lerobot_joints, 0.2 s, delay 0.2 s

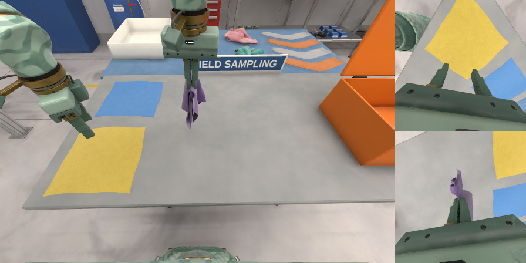R joints 130 3 -112 75 -84 97 -143, 505 14 235, 0 0 -100, 6 100 0, 3. L joints 131 61 -118 120 -108 100 -37, 426 286 163, 1 0 -100, 87 49 0, 55. Torso joints 289. Base. Head 0 52. Camera 162 0 468, 62 0 -78, 0 -100 0
{"right_j1.pos": 130.5, "right_j2.pos": 3.1, "right_j3.pos": -112.2, "right_j4.pos": 75.1, "right_j5.pos": -84.0, "right_j6.pos": 97.1, "right_j7.pos": -143.4, "right_grip.pos": 3, "left_j1.pos": 131.2, "left_j2.pos": 61.2, "left_j3.pos": -117.7, "left_j4.pos": 119.6, "left_j5.pos": -107.7, "left_j6.pos": 99.9, "left_j7.pos": -37.4, "left_grip.pos": 50, "t1.pos": 289.4, "forward.pos": 0.0, "left.pos": 0.0, "turn_left.pos": 0.0, "pan.pos": 0.0, "tilt.pos": 51.5}

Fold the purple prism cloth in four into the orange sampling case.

{"right_j1.pos": 134.7, "right_j2.pos": 0.6, "right_j3.pos": -111.3, "right_j4.pos": 69.1, "right_j5.pos": -82.5, "right_j6.pos": 104.1, "right_j7.pos": -149.2, "right_grip.pos": 0, "left_j1.pos": 131.2, "left_j2.pos": 61.2, "left_j3.pos": -117.7, "left_j4.pos": 119.6, "left_j5.pos": -107.7, "left_j6.pos": 99.9, "left_j7.pos": -37.5, "left_grip.pos": 50, "t1.pos": 289.4, "forward.pos": 0.0, "left.pos": 0.2, "turn_left.pos": 0.0, "pan.pos": 0.0, "tilt.pos": 51.5}
